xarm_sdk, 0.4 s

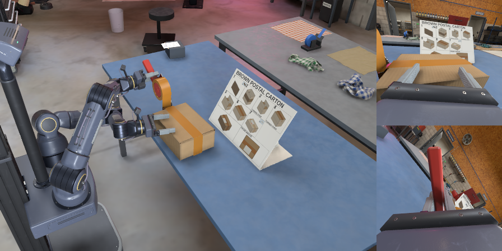R 626 169 200, 100 3 0, 2 -52 85, 22. L 552 -122 115, 97 -23 -4, -23 -97 0, 100. Base. Camera -16 -1264 1083, 40 68 -61, 87 -50 1
right.set_servo_cartesian([626.1, 169.5, 200.2, 90.1, -31.5, 91.8])
right.set_gripper_position(168)
left.set_servo_cartesian([551.9, -121.9, 114.7, 178.6, -87.5, -12.0])
left.set_gripper_position(773)
base.move(0.0, 0.0, 0.0)

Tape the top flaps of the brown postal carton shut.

right.set_servo_cartesian([626.9, 166.6, 187.2, 90.0, -29.7, 91.6])
right.set_gripper_position(0)
left.set_servo_cartesian([552.9, -122.3, 105.5, 180.0, -85.7, -13.3])
base.move(0.0, -0.1, 0.0)
